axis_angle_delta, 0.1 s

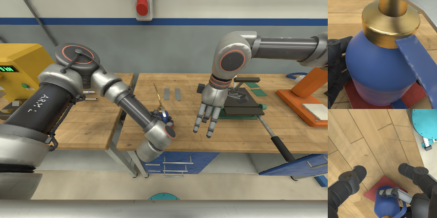R 415 -171 172, 0 -1 -100, -93 37 0, 40, tips 0 -30 145, 23 103 129, 0 28 147, -23 98 133. L 492 15 48, 90 -14 -42, -15 -99 0, 71, tips 0 46 145, 23 -39 147, 0 -43 146, -23 -43 147. Base. Head 0 48. Camera 129 0 521, 67 0 -74, 0 -100 0

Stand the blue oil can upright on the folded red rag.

right position: 0.0 0.0 0.0; gripper: 4.1; thumb: 0.0 0.0 0.0; index: 0.0 0.0 0.0; middle: 0.0 0.0 0.0; ring: 0.0 0.4 -0.3
left position: 0.0 0.0 0.0; gripper: 7.2; thumb: 0.0 0.1 0.0; index: 0.0 -0.1 0.0; middle: 0.0 -0.1 0.0; ring: 0.0 -0.1 0.0
base: 0.0 0.0 0.0
head: -0.1 0.0
